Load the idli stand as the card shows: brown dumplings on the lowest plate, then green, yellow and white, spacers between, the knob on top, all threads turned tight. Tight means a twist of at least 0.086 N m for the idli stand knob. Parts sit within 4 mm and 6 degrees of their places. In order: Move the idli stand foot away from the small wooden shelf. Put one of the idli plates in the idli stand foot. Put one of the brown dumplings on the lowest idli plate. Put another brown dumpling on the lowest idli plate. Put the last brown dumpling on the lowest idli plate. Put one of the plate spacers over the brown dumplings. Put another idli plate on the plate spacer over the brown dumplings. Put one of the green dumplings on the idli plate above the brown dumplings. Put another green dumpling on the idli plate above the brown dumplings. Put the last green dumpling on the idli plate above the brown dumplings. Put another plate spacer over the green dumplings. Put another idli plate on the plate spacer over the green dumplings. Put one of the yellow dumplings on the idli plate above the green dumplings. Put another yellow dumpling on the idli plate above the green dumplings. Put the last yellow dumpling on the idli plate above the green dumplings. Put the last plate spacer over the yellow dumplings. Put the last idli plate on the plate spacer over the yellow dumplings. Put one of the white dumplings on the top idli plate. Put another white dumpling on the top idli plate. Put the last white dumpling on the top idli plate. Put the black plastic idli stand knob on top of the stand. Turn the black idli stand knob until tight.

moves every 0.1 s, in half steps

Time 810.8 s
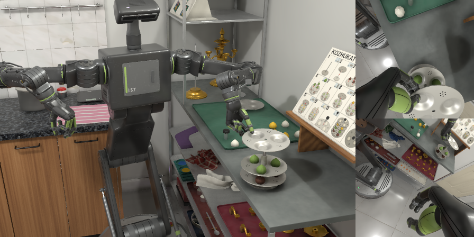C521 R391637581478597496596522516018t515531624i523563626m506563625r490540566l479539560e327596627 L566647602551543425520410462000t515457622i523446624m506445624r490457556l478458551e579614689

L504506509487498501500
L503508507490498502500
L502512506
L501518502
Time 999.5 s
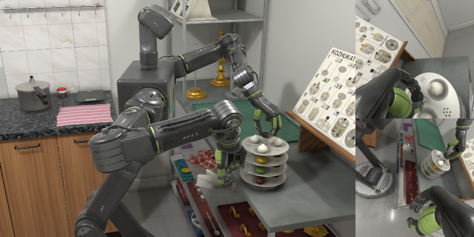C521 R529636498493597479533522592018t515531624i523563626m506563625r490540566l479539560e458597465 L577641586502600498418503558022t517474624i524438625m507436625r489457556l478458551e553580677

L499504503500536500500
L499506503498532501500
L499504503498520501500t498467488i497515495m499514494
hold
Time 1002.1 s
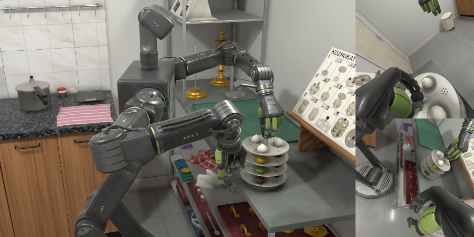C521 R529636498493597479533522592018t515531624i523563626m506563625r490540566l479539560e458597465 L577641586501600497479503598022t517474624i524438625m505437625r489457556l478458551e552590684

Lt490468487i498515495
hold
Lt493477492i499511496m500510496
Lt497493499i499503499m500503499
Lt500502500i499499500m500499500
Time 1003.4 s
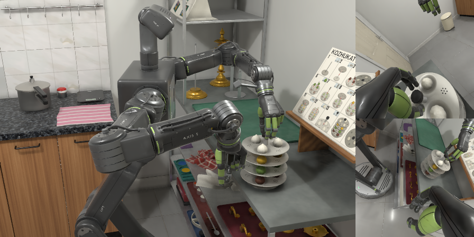C521 R529636498493597479533522592018t515531624i523563626m506563625r490540566l479539560e458597465 L577641586501600497479503598040t515481624i524426625m506426625r491461563l479462557e552590684

Lr500500502
Lr500499501
L499494503r499499501l500500501
L498482501500504500500l500500502
L496464500t500507500i500493500m500492500r500500501
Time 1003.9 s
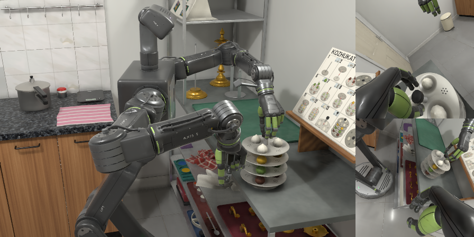C521 R529636498493597479533522592018t515531624i523563626m506563625r490540566l479539560e458597465 L577640586501600498480502598040t515481624i524426625m506426625r490460565l479461559e552589684

L488440492500500500500t500510500i500490500m500490500r500500501
L478424481m500491500
L457432455e503454464
L439454436e507452446
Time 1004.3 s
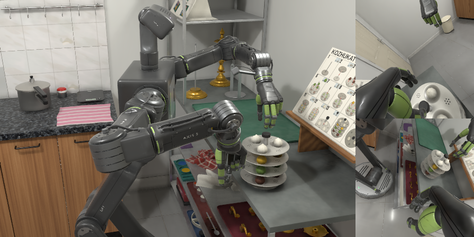C521 R529636498493597479533522592018t515531624i523563626m506563625r490540566l479539560e457597465 L574628583501600498480503598058t515490624i524416625m506416625r490460566l478461560e552582680

L431466426e506454438
L431466426e504456432
L431466426e500458429
L431466428e497458426
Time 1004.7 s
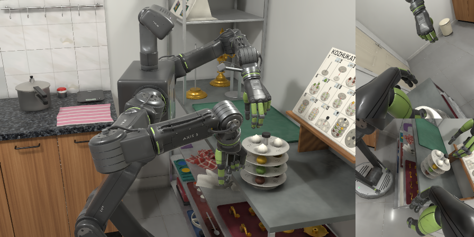C521 R529637498493597479533522592018t515531624i523563626m506563625r490540566l479539560e458597465 L559621566501600498480502598060t515490624i524416625m506416625r490460566l478461560e553572666

L435470431e493462426
L439472438e489466432
L452478452
L469484471
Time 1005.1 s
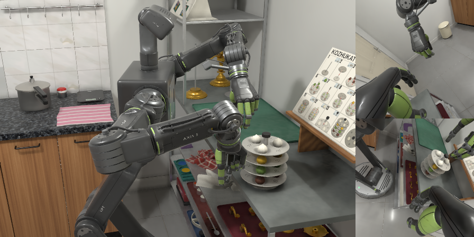C521 R529637498493597479533522592018t515531624i523563626m506563625r490540566l479539560e458597465 L545615551501600498480502598060t515490624i524416625m506416625r490460566l478461560e551565652

L487492488
L496496500
hold
hold
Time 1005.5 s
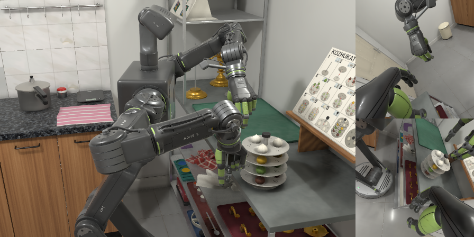C521 R529636498493597479533522592018t515531624i523563626m506563625r490540566l479539560e458597465 L543614549501600498480502598060t515490624i524416625m506416625r490460566l478461560e550564650

hold
hold
hold
hold
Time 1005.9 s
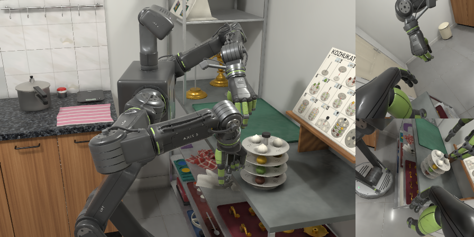C521 R529637498493597479533522592018t515531624i523563626m506563625r490540566l479539560e458597465 L543614549501600498480502598060t515490624i524416625m506416625r490460566l478461560e550564650

hold
hold
hold
hold
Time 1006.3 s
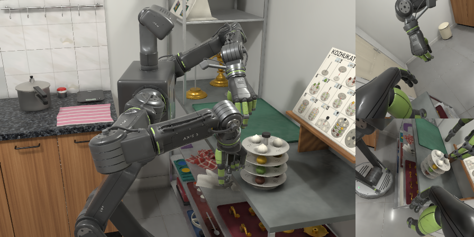C521 R529636498493597479533522592018t515531624i523563626m506563625r490540566l479539560e458597465 L543614549500600498480502598060t515490624i524416625m506416625r490460566l478461560e550564650

hold
hold
hold
hold
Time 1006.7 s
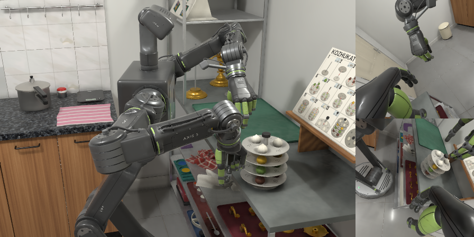C521 R529637498493597479533522592018t515531624i523563626m506563625r490540566l479539560e458597465 L543614549500600498480502598060t515490624i524416625m506416625r490460566l478461560e550564650

done
